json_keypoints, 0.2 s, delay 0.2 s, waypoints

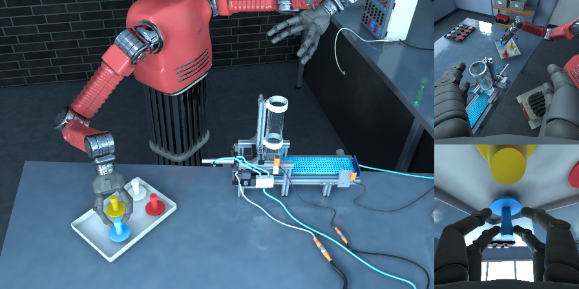R 324 -668 63, 46 -33 -82, 58 81 0, 46, tips 18 -31 147, 18 31 147, -18 18 149, -18 -18 150. L 553 -86 468, -35 -77 -53, -91 42 0, 126, tips 18 74 146, 18 -74 147, -18 -74 147, -18 74 147. Camera 1057 -1157 1081, -44 61 -66, 81 58 0
{"right": {"points": [268.3, -628.9, 161.5, 304.9, -695.4, 62.8, 343.2, -641.5, 62.9], "thumb": [18.4, -30.9, 146.7], "index": [18.4, 31.2, 146.6], "middle": [-18.4, 18.1, 149.4], "ring": [-18.4, -18.5, 149.8]}, "left": {"points": [596.0, 6.6, 531.9, 487.1, -55.1, 468.1, 619.9, -116.1, 467.9], "thumb": [18.4, 74.3, 146.5], "index": [18.4, -74.3, 146.7], "middle": [-18.4, -74.1, 146.6], "ring": [-18.4, 74.5, 146.6]}}

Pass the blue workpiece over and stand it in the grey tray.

{"right": {"points": [267.9, -629.1, 147.2, 305.4, -695.3, 48.7, 343.3, -641.3, 49.0], "thumb": [18.4, -30.6, 146.9], "index": [18.4, 31.1, 145.9], "middle": [-18.4, 5.0, 145.4], "ring": [-18.4, -5.3, 145.9]}, "left": {"points": [595.7, 6.3, 532.8, 487.3, -55.5, 468.7, 619.2, -116.2, 468.6], "thumb": [18.4, 74.2, 146.5], "index": [18.4, -73.8, 146.2], "middle": [-18.4, -74.1, 146.7], "ring": [-18.4, 73.8, 146.6]}}
